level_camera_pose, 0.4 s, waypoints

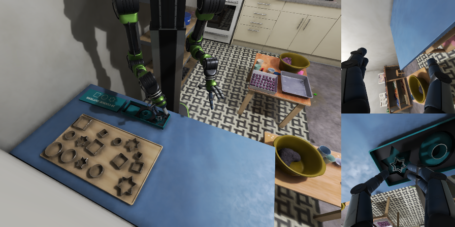R -55 751 616, 0 100 0, -79 0 61, 39, tips 0 -29 145, 12 28 147, -12 28 147. L 277 671 645, 17 32 -93, -6 95 31, 126, tips 0 75 145, 12 -74 147, -12 -74 147. Base. Camera 1612, 1 77 64, 100 -1 0
R486688404500600500421500561039t500500500i500500500m500500500 L569668411517532407494595531126t500500500i500500500m500500500 B500500500

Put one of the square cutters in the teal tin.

R485685402500600500420500560039
